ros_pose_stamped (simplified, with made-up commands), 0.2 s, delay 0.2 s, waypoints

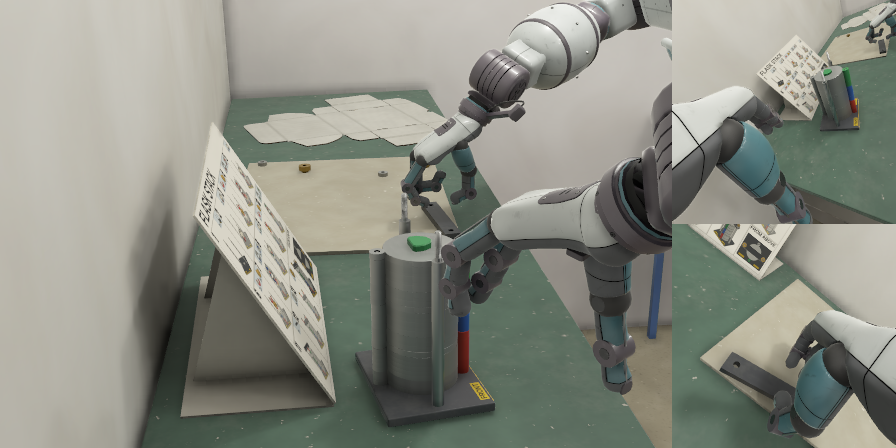R 499 -400 43, 0 -1 -100, 99 12 0, 22, tips 24 28 134, 25 88 136, 8 54 93. L 551 501 262, 3 -23 -97, -66 73 -19, 119, tips 22 14 152, 30 -130 154, 6 -130 154. Base. Camera 734 1163 620, -3 -93 -36, -100 4 -4
right_pose: {position: {x: 0.4993, y: -0.4003, z: 0.0429}, orientation: {x: 0.662, y: 0.750, z: -0.003, w: 0.003}}
right_gripper: {position: 0.0224}
right_thumb: {thumb_x: 0.0238, thumb_y: 0.0282, thumb_z: 0.1336}
right_index: {index_x: 0.0253, index_y: 0.0876, index_z: 0.1357}
right_middle: {middle_x: 0.0084, middle_y: 0.0544, middle_z: 0.0929}
left_pose: {position: {x: 0.5511, y: 0.5014, z: 0.2623}, orientation: {x: 0.350, y: -0.929, z: 0.112, w: 0.027}}
left_gripper: {position: 0.1190}
left_thumb: {thumb_x: 0.0215, thumb_y: 0.0136, thumb_z: 0.1519}
left_index: {index_x: 0.0299, index_y: -0.1296, index_z: 0.1536}
left_middle: {middle_x: 0.0058, middle_y: -0.1301, middle_z: 0.1545}
base: {forward: 0.0000, left: 0.0000, turn_left: 0.000}

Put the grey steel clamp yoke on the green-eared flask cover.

right_pose: {position: {x: 0.4990, y: -0.4004, z: 0.0102}, orientation: {x: 0.662, y: 0.750, z: -0.001, w: 0.002}}
right_gripper: {position: 0.0223}
right_thumb: {thumb_x: 0.0239, thumb_y: 0.0276, thumb_z: 0.1336}
right_index: {index_x: 0.0253, index_y: 0.0876, index_z: 0.1356}
right_middle: {middle_x: 0.0084, middle_y: 0.0539, middle_z: 0.0927}
left_pose: {position: {x: 0.5514, y: 0.5014, z: 0.2614}, orientation: {x: 0.352, y: -0.929, z: 0.110, w: 0.027}}
base: {forward: -0.0004, left: -0.0001, turn_left: -0.001}
